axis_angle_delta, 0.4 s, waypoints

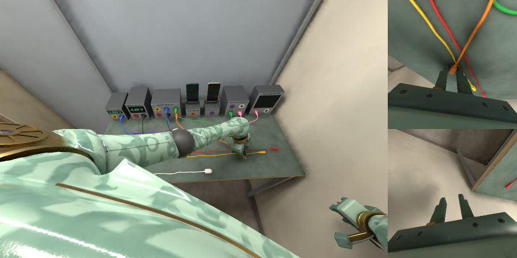R 340 -392 145, 37 -19 -91, 46 89 0, 30. L 475 -70 17, -7 -41 -91, 98 -19 1, 21. Base. Head 27 54. Camera 101 33 657, 52 26 -81, 45 -89 0

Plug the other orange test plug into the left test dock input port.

right position: 0.1 0.0 -0.1; rotation: 0.38 0.92 0.00 0.1
left position: 0.0 0.1 -0.5; rotation: 0.88 0.47 0.00 0.5; gripper: 1.5
base: 0.0 0.0 0.0
head: -0.1 0.0
